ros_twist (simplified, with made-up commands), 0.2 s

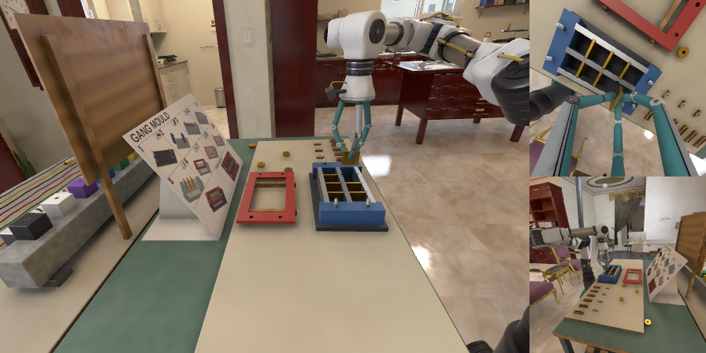R 315 -395 119, 2 2 -100, -19 -98 -2, 1, tips 0 -10 199, 3 4 199, -5 4 198. Base. Camera 606 230 417, -8 -88 -47, -99 12 -6

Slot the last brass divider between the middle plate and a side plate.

twist: {linear: {x: 0.008, y: 0.016, z: -0.035}, angular: {x: 0.00, y: 0.00, z: 0.00}}
gripper: {position: 0.013}
thumb: {thumb_x: 0.000, thumb_y: 0.000, thumb_z: 0.000}
index: {index_x: 0.000, index_y: 0.000, index_z: 0.000}
middle: {middle_x: 0.000, middle_y: 0.000, middle_z: 0.000}
cmd_vel: {linear: {x: 0.000, y: 0.000}, angular: {z: 0.00}}
